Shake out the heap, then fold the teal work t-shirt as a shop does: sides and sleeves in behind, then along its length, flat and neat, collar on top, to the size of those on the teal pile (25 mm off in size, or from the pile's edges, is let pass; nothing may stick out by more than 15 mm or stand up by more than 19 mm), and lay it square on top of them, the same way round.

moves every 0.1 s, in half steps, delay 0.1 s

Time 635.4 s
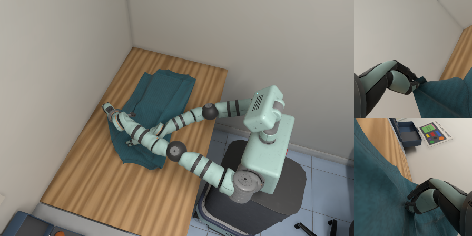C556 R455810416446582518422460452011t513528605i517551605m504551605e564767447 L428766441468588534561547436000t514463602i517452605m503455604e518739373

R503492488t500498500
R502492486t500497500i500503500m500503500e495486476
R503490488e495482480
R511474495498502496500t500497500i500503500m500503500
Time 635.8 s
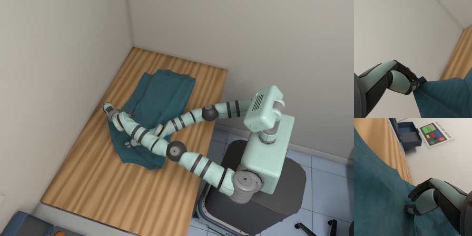C556 R454809413446582518422460452018t513524605i518555605m504555605e563764443 L428766441468588534561547436000t514463602i517452605m503455604e518739373

R521460503497502493500i500502500
R525454506495500494500t500496500i500503500m500503500
R527452509494500492500t500498500
R543456524493504490500t500497500i500502500m500502500
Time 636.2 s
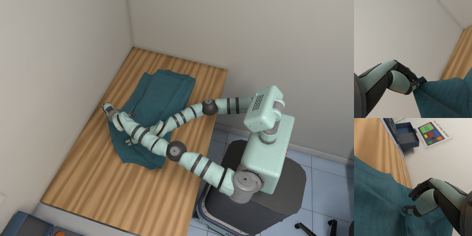C556 R458802414450585516420462454024t513521605i518558605m504558605e563762450 L428766441468588534561547436000t514463602i517452605m503455604e518739373

R559460540493506490500i500502500m500502500
R567464550493506490500t500498500
R567464552493506490500t500498500i500502500m500502500e530488581
R565462551493506490500
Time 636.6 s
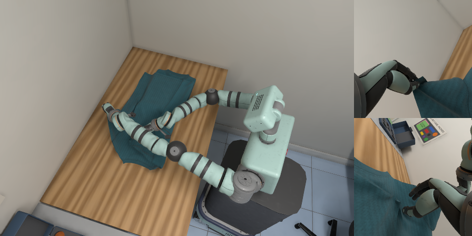C556 R470793423457589513415465459028t512519605i518560605m504560605e568762468 L428766441468588534561547436000t514463602i517452605m503455604e518739373

R564462549494506487500t500498500i500502500m500502500
R564464549494506487500i500501500
R564464549493506490500i500501500
R565464551493508490500i500501500m500501500
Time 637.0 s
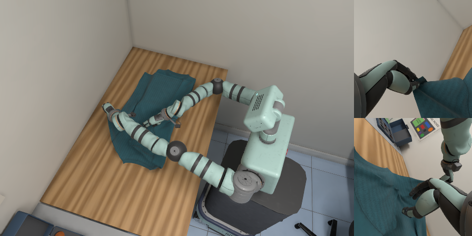C556 R484786434465593511411470465032t512517605i518562605m504562605e575758484 L428766441468588534561547436000t514463602i517452605m503455604e518739373

R565466551492506488500
R561474553492502488500
R560482555493500490500t500499500
R559486558494500492500
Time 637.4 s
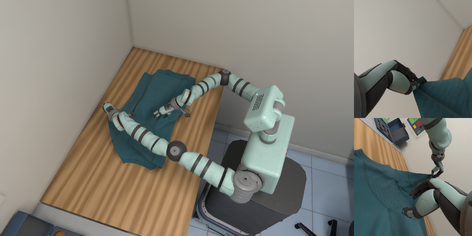C556 R500780447472596506408475469033t512517605i518562605m504562605e589753500 L428766441468588534561547436000t514463602i517452605m503455604e518739373

R560488560494498492500
R559488558492498493500
R559488558492498493500i500501500
R557488559492498493500
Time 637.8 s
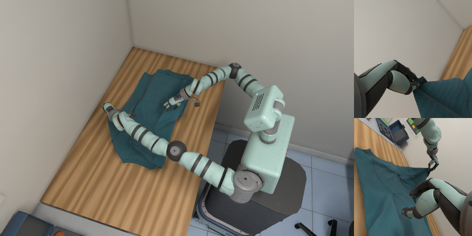C556 R513778460477597501407479469034t512516605i518563605m504563605e605749509 L428766441468588534561547436000t514463602i517452605m503455604e518739373

R557488559491498491500
R557488559493498490500
R555488553494500492500
R534492533496500495500
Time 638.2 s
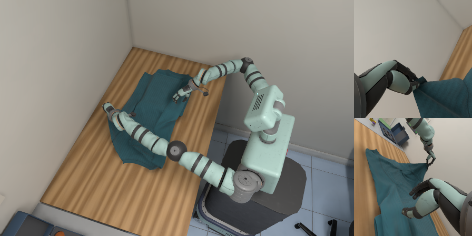C556 R524776471483598496407482469034t512516605i518563605m504563605e617745514 L428766441468588534561547436000t514463602i517452605m503455604e518739373

hold
hold
hold
hold
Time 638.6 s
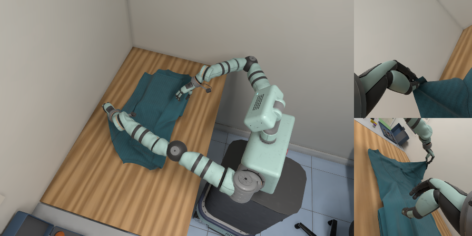C556 R527776474484599494407483469034t512516605i518563605m504563605e622743515 L428766441468588534561547436000t514463602i517452605m503455604e518739373

hold
R501496497
R498498496
hold
hold
